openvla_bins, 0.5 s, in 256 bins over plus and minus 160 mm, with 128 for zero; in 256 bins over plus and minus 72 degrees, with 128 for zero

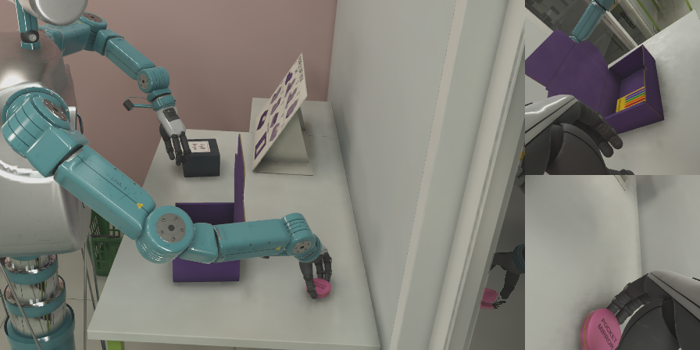R 130 255 1472, 18 91 38, 39 -42 82, 51, tips 16 15 125, 21 81 125, 4 80 125. L -237 -47 1732, 5 89 45, -60 -33 73, 28, tips 15 -25 125, 21 -68 125, 4 -68 126. Base. Camera 933, 5 -88 -47

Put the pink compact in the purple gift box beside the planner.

129 107 116 128 128 128 95 128 130 128 128 127 128 128 127 128 128 128 128 128 128 128 73 128 128 128 128 128 128 128 128 128 128 128 128
